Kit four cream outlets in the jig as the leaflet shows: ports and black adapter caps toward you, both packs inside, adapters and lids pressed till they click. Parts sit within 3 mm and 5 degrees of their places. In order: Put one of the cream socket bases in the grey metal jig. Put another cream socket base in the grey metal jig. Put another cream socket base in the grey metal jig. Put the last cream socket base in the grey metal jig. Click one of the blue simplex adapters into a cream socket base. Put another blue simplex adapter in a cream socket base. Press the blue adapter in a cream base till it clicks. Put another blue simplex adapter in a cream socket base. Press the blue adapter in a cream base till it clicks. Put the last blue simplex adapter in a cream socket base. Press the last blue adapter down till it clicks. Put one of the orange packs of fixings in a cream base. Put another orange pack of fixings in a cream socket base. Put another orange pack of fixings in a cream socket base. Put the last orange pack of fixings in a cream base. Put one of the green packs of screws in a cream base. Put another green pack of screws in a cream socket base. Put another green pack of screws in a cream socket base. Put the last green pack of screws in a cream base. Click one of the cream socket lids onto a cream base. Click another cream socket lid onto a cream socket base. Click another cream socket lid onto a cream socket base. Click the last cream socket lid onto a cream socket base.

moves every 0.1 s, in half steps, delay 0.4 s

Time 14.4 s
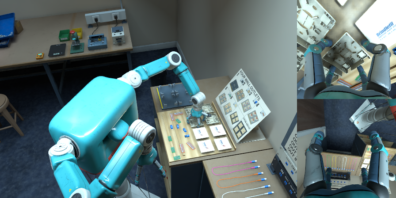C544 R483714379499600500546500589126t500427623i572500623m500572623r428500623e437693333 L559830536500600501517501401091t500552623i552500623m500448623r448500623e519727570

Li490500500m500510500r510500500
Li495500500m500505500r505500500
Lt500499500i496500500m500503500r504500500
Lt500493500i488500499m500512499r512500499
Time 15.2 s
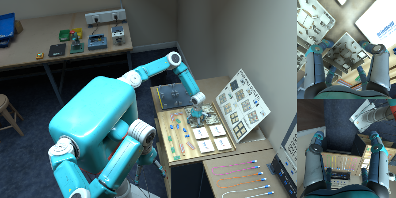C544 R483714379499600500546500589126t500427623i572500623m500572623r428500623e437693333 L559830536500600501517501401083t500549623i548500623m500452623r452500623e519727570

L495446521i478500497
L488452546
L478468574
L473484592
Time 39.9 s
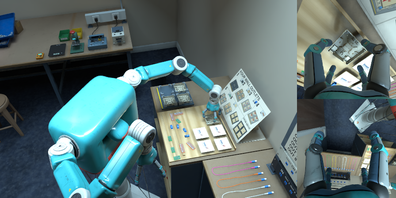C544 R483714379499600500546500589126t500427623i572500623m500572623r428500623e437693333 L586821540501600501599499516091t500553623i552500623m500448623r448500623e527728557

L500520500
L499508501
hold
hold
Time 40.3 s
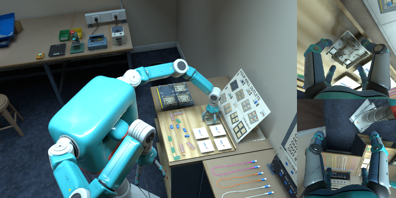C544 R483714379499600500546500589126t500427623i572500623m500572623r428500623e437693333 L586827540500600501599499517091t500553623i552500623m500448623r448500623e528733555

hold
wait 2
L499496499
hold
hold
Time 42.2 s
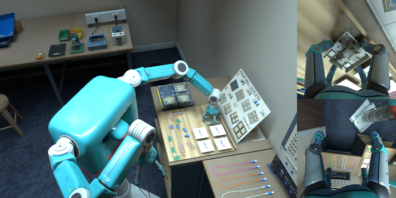C544 R483714379499600500546500589126t500427623i572500623m500572623r428500623e437693333 L586827540501600501599499517081t500548623i547500623m500454623r453500623e528731555

L431486573
L428492576
L428496576
L428498576
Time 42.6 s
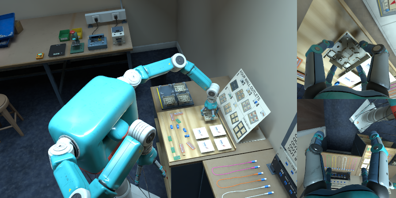C544 R483714379499600500546500589126t500427623i572500623m500572623r428500623e437693333 L580818546501600501599499517081t500548623i547500623m500454623r453500623e522721566

L430496575
L428496576
L427498574
L428498576
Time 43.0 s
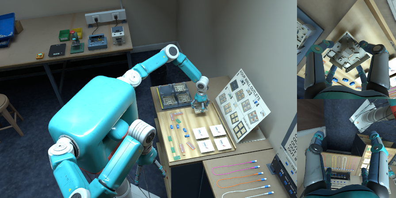C544 R483714379499600500546500589126t500427623i572500623m500572623r428500623e437693333 L565817563501600501599499517081t500548623i547500623m500454623r453500623e512714577

L430496575
L430496575
L428496576
L428496576
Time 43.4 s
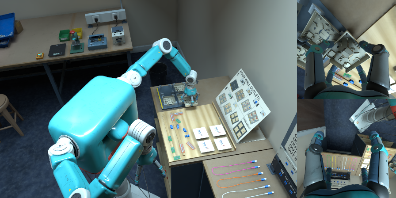C544 R483714379499600500546500589126t500427623i572500623m500572623r428500623e437693333 L551817577501600501599499517081t500548623i547500623m500454623r453500623e504709582

L428498576
L428498576
L433498572
L442498564
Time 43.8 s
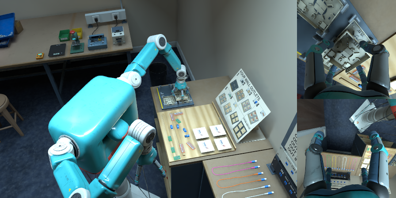C544 R483714379499600500546500589126t500427623i572500623m500572623r428500623e437693333 L534817596501600501599499517081t500548623i547500623m500454623r453500623e496702586

L452500552
L464504538
L475504526
hold
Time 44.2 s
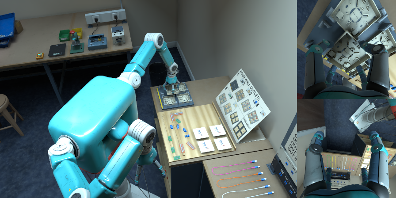C544 R483714379499600500546500589126t500427623i572500623m500572623r428500623e437693333 L519817612501600501599499517081t500548623i547500623m500454623r453500623e493701587

hold
hold
hold
hold
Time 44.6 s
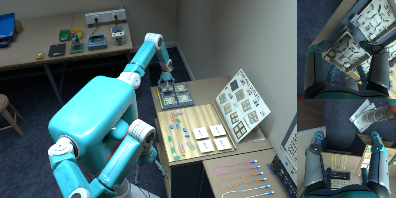C544 R483714379499600500546500589126t500427623i572500623m500572623r428500623e437693333 L512818619501600501599499516081t500548623i547500623m500454623r453500623e493702588

L497500500
hold
hold
L500498500i478501497r522501497
hold
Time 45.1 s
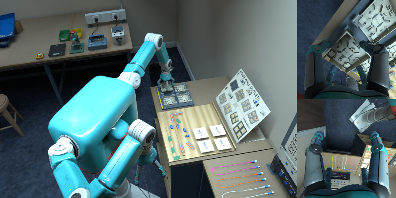C544 R483714379499600500546500589126t500427623i572500623m500572623r428500623e437693333 L512818619501600501599499516081t500548623i547500623m500454623r453500623e493702588

Li478501497r522501497
L501504499499502501500i478501497r522501497
L500510497i478501497r522501497
L499514499i478501497r522501497
L499514501i478501497r522501497
L500514500i478501497r522501497
L500516500i478501497r522501497
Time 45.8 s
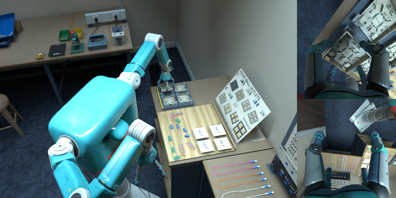C544 R483714379499600500546500589126t500427623i572500623m500572623r428500623e437693333 L512819619500600500599500516081t500548623i547500623m500454623r453500623e494704588

L497520500i478502497r522502497
L499520501i478502497r522502497e514520495
L499516501i478502497r522502497e514518495
L500510500i478502497r522502497e506510497
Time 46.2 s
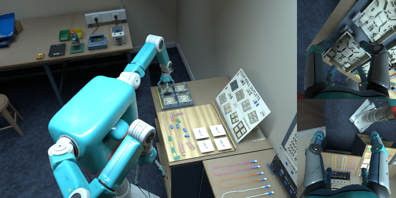C544 R483714379499600500546500589126t500427623i572500623m500572623r428500623e437693333 L512823619500600500599500516081t500548623i547500623m500454623r453500623e495707588

L496504501i478502497r522502497e501504499
Li478502497r522502497e499502501
L496498498i478502497r522502497
Li478502497r522502497
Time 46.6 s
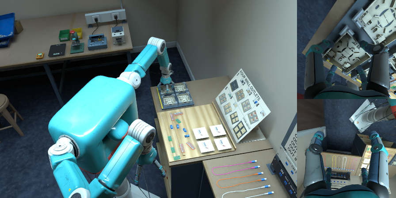C544 R483714379499600500546500589126t500427623i572500623m500572623r428500623e437693333 L512827619500600500599500516081t500548623i547500623m500454623r453500623e497711587

Li478502497r522502497
Li478502497r522502497
Lt500490499i483501498m500515498r516501498
Lt500496500i494501500m500505500r506501500
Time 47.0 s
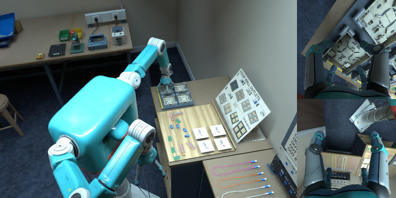C544 R483714379499600500546500589126t500427623i572500623m500572623r428500623e437693333 L512828619501600500599499516081t500548623i547500623m500454623r453500623e497711588

Lt500501500i501500500m500499500r499500500
Lt500502500i502500500m500498500r498500500
Lt500503500i503500500m500497500r497500500
Lt500503500i503500500m500497500r497500500
Lm500497500
hold
L501496501t500499500m500497500r499500500
L501480501m500498500
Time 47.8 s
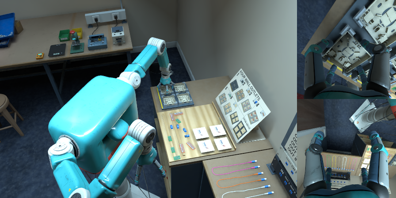C544 R483714379499600500546500589126t500427623i572500623m500572623r428500623e437693333 L512828619500600500599500516088t500552623i550500623m500451623r450500623e497711588

L500464500
L499472499
hold
hold
hold
